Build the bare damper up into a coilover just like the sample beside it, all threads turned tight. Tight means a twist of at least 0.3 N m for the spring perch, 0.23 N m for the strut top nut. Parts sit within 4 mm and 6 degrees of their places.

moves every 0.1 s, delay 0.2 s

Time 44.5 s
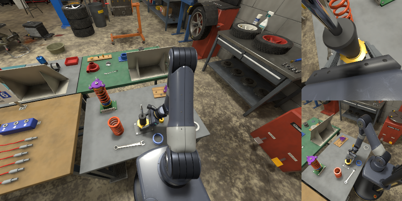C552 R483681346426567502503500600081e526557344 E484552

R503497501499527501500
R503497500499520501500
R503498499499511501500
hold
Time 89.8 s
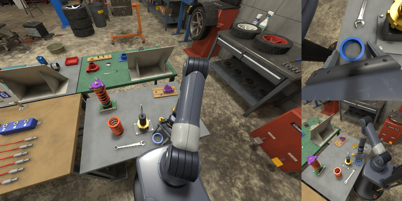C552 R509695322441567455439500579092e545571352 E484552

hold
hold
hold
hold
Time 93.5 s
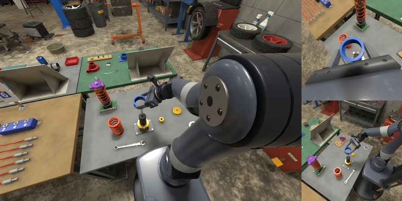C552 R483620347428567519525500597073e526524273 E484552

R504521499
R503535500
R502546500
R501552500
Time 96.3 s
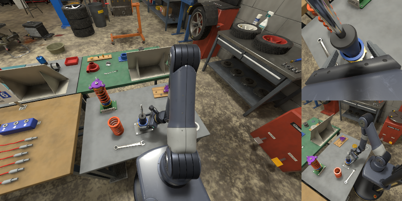C552 R485676346428567519526500597093e528552340 E484552

R540488492500500500505
R545490494
R548494497
R551499500
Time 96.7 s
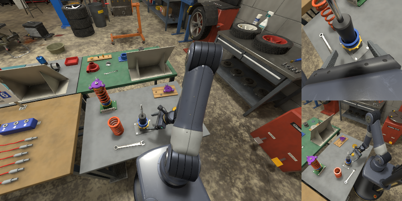C552 R501671343428566519526500597098e544548333 E484552

R553501502500501499500
R553503503
R553504503
R552506503
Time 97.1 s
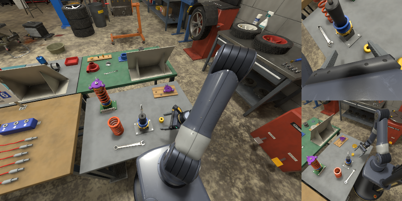C552 R524671343428567520527500596098e561548325 E484552

R552507503499501500500
R552508503
R552510503
R551511503
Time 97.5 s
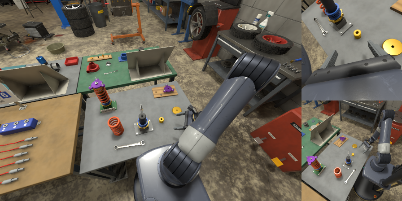C552 R547674344428566521528500596098e575553319 E484552

R551512503500501499500
R550512503
R549513503500501500500
R546512503
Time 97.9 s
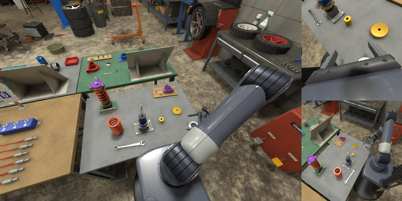C552 R569679345429567521529500596098e586561316 E484552

R539510502
R528507501
R516504501
R507502501
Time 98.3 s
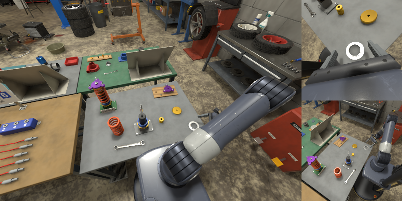C552 R586684346428566521529501596098e594569314 E484552

hold
hold
hold
hold
R498499499
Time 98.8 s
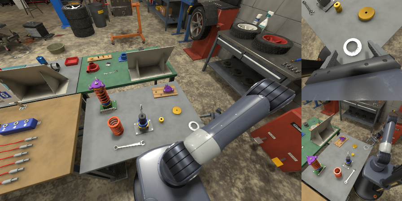C552 R588685346429567521529501596098e595570314 E484552

hold
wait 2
R493507500
R486515501
R482522502
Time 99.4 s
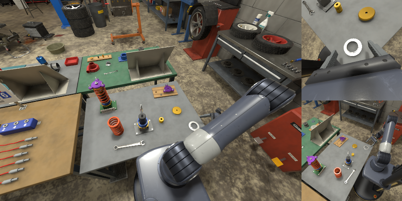C552 R587685346429567522529500596098e595571314 E484552

R481526503
R487523502
R494517500
R498509500
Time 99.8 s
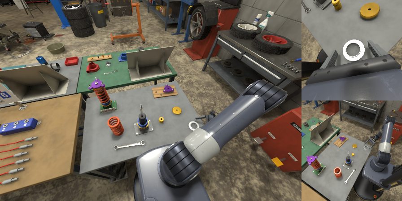C552 R580695347428566521529501596098e596577319 E484552

hold
hold
R500499500500500499472
hold
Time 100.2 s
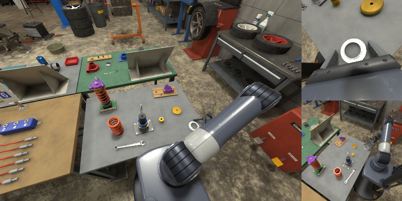C552 R579698347429567522529500596098e597579319 E484552

hold
hold
hold
hold
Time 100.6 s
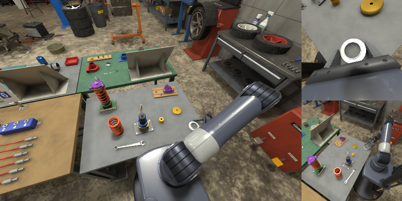C552 R579698347429567522529500596079e596579319 E484552

hold
R499500499500500500490
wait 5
R498490500
R496479499
R487468499
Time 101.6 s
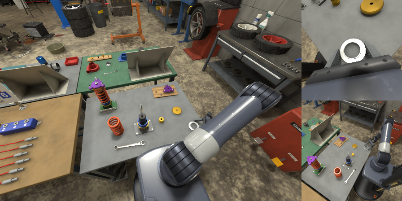C552 R579697347429567522529500596078e596577319 E484552

R477462499
R470459499
R466459498501499501500
R464459498
